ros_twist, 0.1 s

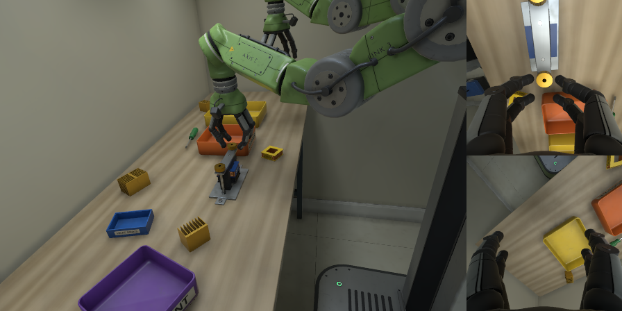R 408 -431 229, 0 0 -100, 55 84 0, 126, tips 18 -74 147, 18 74 147, -18 74 147, -18 -74 147. L 461 -30 95, 0 -7 -100, 100 -7 0, 33, tips 18 25 147, 18 -24 147, -18 -24 146, -18 24 147. Base. Camera 212 621 435, 32 -81 -49, -95 -31 -11

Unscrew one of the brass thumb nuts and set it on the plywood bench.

right_twist: {linear: {x: 0.000, y: 0.000, z: 0.000}, angular: {x: 0.00, y: 0.00, z: 0.00}}
right_gripper: {position: 0.126}
right_thumb: {thumb_x: 0.000, thumb_y: 0.000, thumb_z: 0.000}
right_index: {index_x: 0.000, index_y: 0.000, index_z: 0.000}
right_middle: {middle_x: 0.000, middle_y: 0.000, middle_z: 0.000}
right_ring: {ring_x: 0.000, ring_y: 0.000, ring_z: 0.000}
left_twist: {linear: {x: -0.037, y: 0.016, z: -0.003}, angular: {x: 0.00, y: 0.00, z: -2.22}}
left_gripper: {position: 0.032}
left_thumb: {thumb_x: 0.000, thumb_y: -0.019, thumb_z: 0.003}
left_index: {index_x: 0.000, index_y: 0.014, index_z: 0.000}
left_middle: {middle_x: 0.000, middle_y: 0.000, middle_z: 0.000}
left_ring: {ring_x: 0.000, ring_y: 0.000, ring_z: 0.000}
cmd_vel: {linear: {x: 0.000, y: 0.000}, angular: {z: 0.00}}
